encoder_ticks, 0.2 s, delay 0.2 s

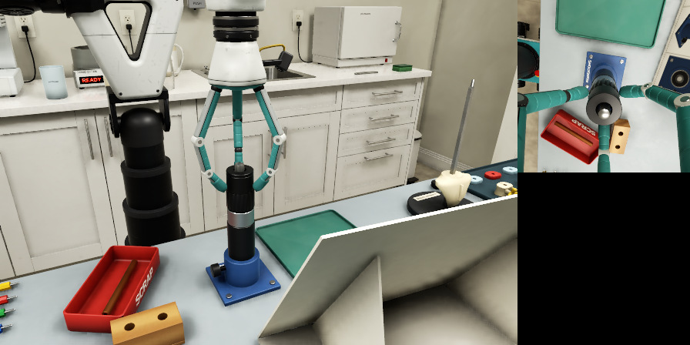R joints 106 15 -103 118 98 -76 121, 434 88 190, 0 0 -100, 94 -34 0, 46, tips 0 -29 199, 26 15 199, -25 15 199. Torso joints 373. Base. Camera 927 -98 432, -84 37 -40, 40 91 0
3248,2215,877,3391,3159,1188,3420,46,0,-29,199,26,15,199,-25,15,199,373,0,0,2048

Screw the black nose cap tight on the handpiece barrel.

3219,2221,901,3390,3143,1160,2750,49,0,-31,199,27,16,199,-26,15,199,374,0,0,2048
